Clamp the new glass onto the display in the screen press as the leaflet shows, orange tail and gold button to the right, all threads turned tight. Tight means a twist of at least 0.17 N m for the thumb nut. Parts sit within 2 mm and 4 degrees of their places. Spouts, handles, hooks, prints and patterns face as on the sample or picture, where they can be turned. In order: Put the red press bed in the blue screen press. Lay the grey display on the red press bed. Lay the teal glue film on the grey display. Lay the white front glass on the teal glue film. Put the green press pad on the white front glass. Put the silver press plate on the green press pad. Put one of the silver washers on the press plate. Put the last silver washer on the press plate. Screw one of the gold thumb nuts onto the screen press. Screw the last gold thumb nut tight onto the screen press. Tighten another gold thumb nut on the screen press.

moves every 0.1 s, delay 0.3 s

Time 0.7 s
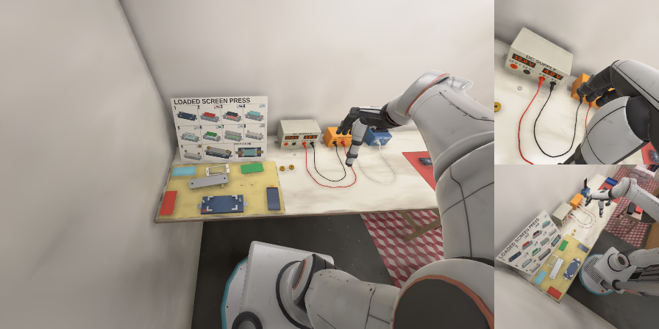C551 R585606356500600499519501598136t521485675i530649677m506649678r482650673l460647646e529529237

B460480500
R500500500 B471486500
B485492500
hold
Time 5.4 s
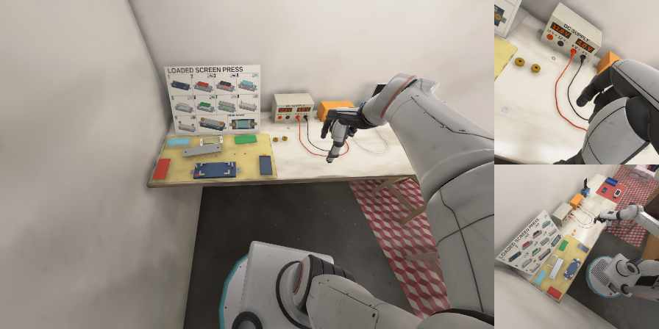C551 R569607357498600500512500599070t522503676i522626678m509562606r486557594l470555585e530530230

R447503503500491504500t500501499i500505500r500500501l500500501
R448503503500491504500t500501500i500502500
R447503503500491505500
R447503504500491505500
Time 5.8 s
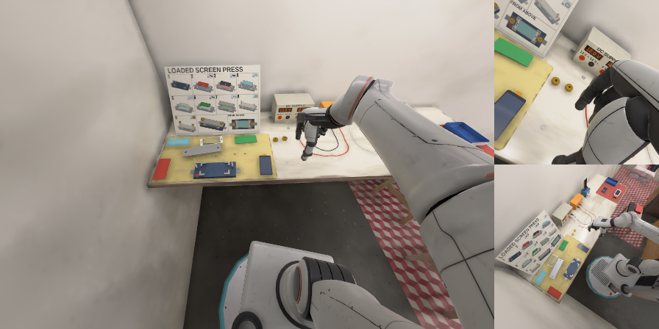C551 R546608359496600500498500600056t522512677i522617678m509561604r486557593l470555584e534531226

R448502504500492504500
R447502503500492504500
R447503503500491504500
R447503504500491504500
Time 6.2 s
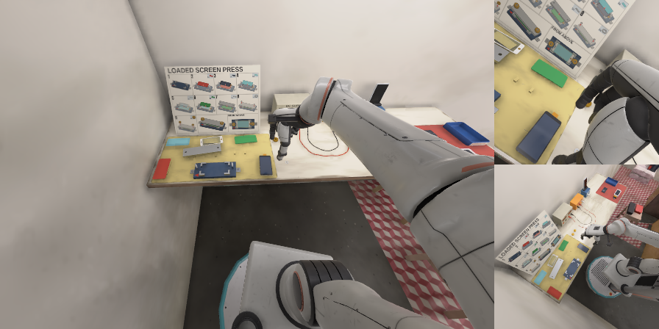C551 R520609360491600498483501599058t522512677i522621678m509562606r486557594l470556585e539530228

R448502504500491504500
R447502503499491505500
R448503503499492505500
R449503504500492504500
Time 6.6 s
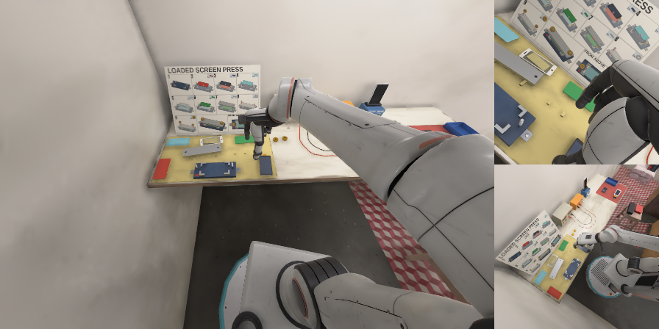C551 R497611362488599496471501596058t522512677i522621678m509562606r486557594l470556585e542529236

R448502504500491504500
R448502504499491504500
R448502504499492504500
R447502504499492504500
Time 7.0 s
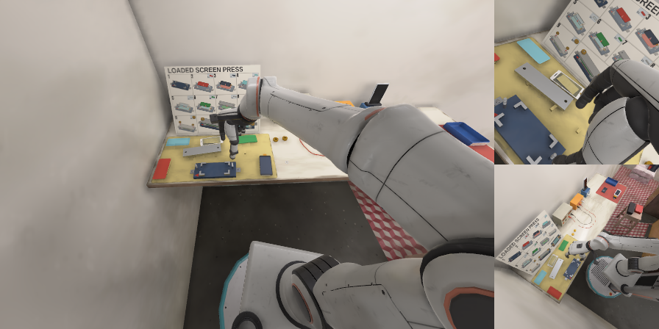C551 R473612363485599492458501591058t522512677i522621678m509562606r486557594l470556585e540528247

R447502503499491504500
R447503504499491504500
R449503504499492504500
R448502504499492504500
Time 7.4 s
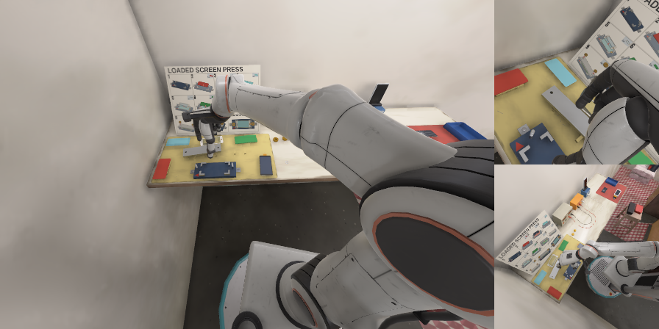C551 R450613365484598488446501584058t522512677i522621678m509562606r486557594l470556585e533528260

R448504504499492504500
R450510503499492504500
R456517503499492504500
R470525503499493504500
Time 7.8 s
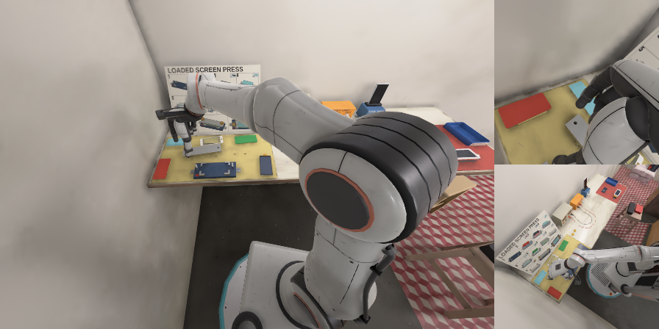C551 R427615366482597483435501576058t522512677i522621678m509562606r486557594l470556585e523532273

R485528502499495503500
R495522501
R499514501
R501507500
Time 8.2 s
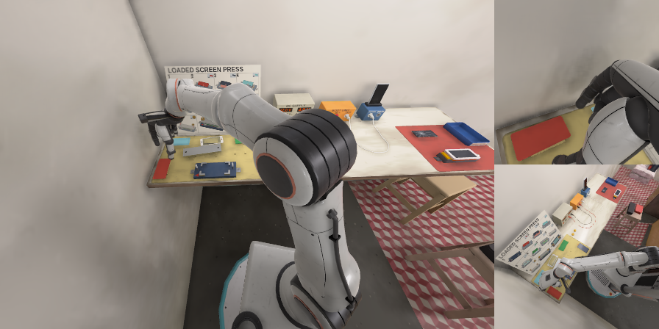C551 R409621367482596479427501569058t522512677i522621678m509562606r486557594l470556585e512539283

R501502500501500501500
hold
hold
hold
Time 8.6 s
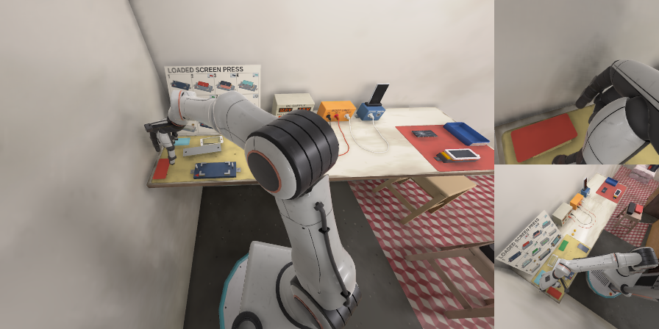C551 R407630367481596478425500566058t522512677i522621678m509562606r486557594l470556585e510540286

hold
R502498499
hold
R501498499
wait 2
